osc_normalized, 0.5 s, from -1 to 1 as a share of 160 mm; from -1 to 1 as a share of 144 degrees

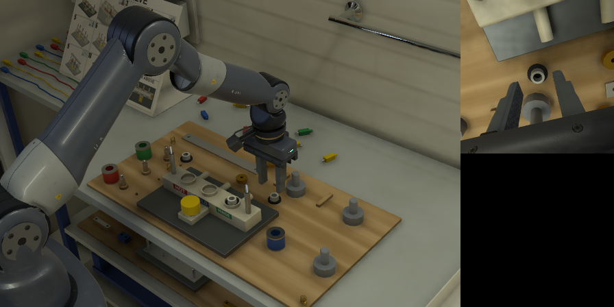R 628 21 823, 1 0 -100, -15 99 0, 39. Base. Camera -160 -925 1768, 48 66 -57, 78 -62 -7

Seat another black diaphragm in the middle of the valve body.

[0.029, 0.000, -0.074, 0.000, 0.000, 0.000, 0.29, 0.000, 0.000, 0.000]
